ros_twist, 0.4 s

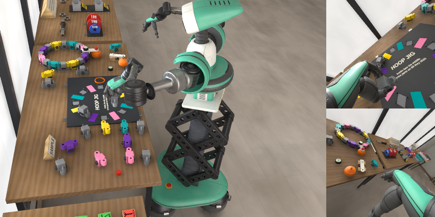R 445 -396 226, 0 1 -100, 93 -36 -1, 96, tips 15 -12 123, 21 106 124, 4 106 125, -13 107 122, -28 104 102. L 428 200 123, 1 0 -100, -87 -49 -1, 30, tips 14 -24 124, 24 -69 125, 6 -69 126, -10 -43 56, -22 -41 51. Base. Camera -190 1517 1187, 20 -76 -62, -95 -31 8

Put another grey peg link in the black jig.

right_twist: {linear: {x: 0.000, y: 0.000, z: 0.000}, angular: {x: 0.00, y: 0.00, z: 0.00}}
right_gripper: {position: 0.096}
right_thumb: {thumb_x: 0.000, thumb_y: 0.000, thumb_z: 0.000}
right_index: {index_x: 0.000, index_y: 0.000, index_z: 0.000}
right_middle: {middle_x: 0.000, middle_y: 0.000, middle_z: 0.000}
right_ring: {ring_x: 0.000, ring_y: 0.000, ring_z: 0.000}
right_little: {little_x: 0.000, little_y: 0.000, little_z: 0.000}
left_twist: {linear: {x: -0.034, y: -0.250, z: -0.027}, angular: {x: -0.02, y: 0.00, z: -0.02}}
left_gripper: {position: 0.015}
left_thumb: {thumb_x: 0.000, thumb_y: 0.000, thumb_z: 0.000}
left_index: {index_x: 0.000, index_y: 0.000, index_z: 0.000}
left_middle: {middle_x: 0.000, middle_y: 0.000, middle_z: 0.000}
left_ring: {ring_x: 0.000, ring_y: 0.000, ring_z: 0.000}
left_little: {little_x: 0.000, little_y: 0.000, little_z: 0.000}
cmd_vel: {linear: {x: 0.000, y: 0.000}, angular: {z: 0.000}}
